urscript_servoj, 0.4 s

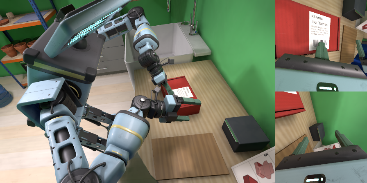R joints 126 66 -102 135 14 -64 -1, 569 -255 955, 94 7 -34, 34 2 94, 90. L joints 137 13 -107 107 65 -53 106, 523 -77 887, 46 -38 -80, -11 -92 38, 0. Torso joints 329. Base. Camera 415 -632 1460, -7 72 -69, 99 -3 -14
servoj([2.1991, 1.1567, -1.7782, 2.3606, 0.2368, -1.1126, -0.0247]) # right
rq_move(47) # right
servoj([2.3960, 0.2246, -1.8713, 1.8663, 1.1326, -0.9281, 1.8527]) # left
rq_move(255) # left
set_torso([0.329])
set_base([0.000, 0.000, 0.0000])

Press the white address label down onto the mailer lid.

servoj([2.1973, 1.1565, -1.7791, 2.3604, 0.2348, -1.1126, -0.0239]) # right
servoj([2.4522, 0.2564, -1.8259, 1.8806, 1.2362, -0.9579, 1.7880]) # left
rq_move(220) # left
